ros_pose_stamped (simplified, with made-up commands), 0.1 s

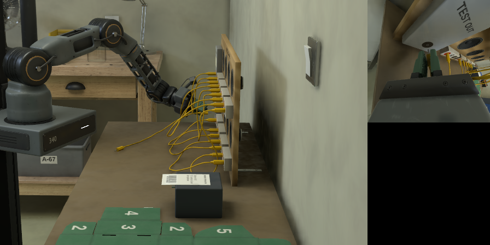R 427 514 65, 96 -1 -27, 23 -51 83, 11. Base. Camera 1282 -1488 568, -41 88 -25, 91 42 1
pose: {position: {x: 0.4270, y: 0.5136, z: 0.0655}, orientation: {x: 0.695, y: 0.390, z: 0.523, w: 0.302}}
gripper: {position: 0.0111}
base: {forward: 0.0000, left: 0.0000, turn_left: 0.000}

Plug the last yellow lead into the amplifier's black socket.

pose: {position: {x: 0.4363, y: 0.5176, z: 0.0644}, orientation: {x: 0.697, y: 0.392, z: 0.520, w: 0.301}}
gripper: {position: 0.0000}
